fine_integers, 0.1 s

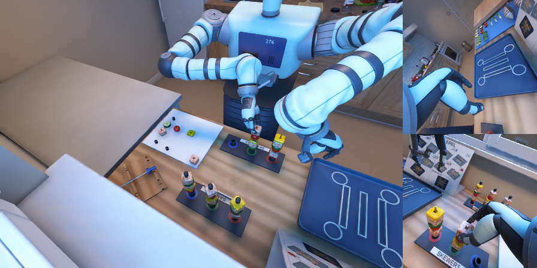R 423 116 147, -4 42 -91, 100 3 -2, 15, tips 13 20 104, 13 56 106, 6 38 52. L 497 296 200, -4 -2 -100, 54 -84 0, 27, tips 13 -12 105, 12 -66 105, 5 -36 62. Base. Camera 857 199 634, -52 -38 -77, -51 86 -8
42251,11603,14669,-19429,-20017,-3995,1470,1285,1956,10447,1267,5574,10575,572,3800,5224,49657,29575,20001,30017,8885,-667,2670,1262,-1209,10453,1242,-6648,10530,498,-3631,6242,0,0,0

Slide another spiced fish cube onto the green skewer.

42280,11666,13810,-19435,-20015,-4000,26,1371,2902,10278,1390,4658,10359,572,3802,5215,49660,29598,19994,30026,8888,-668,2704,1226,-1193,10455,1244,-6639,10533,474,-3651,6215,6,0,0
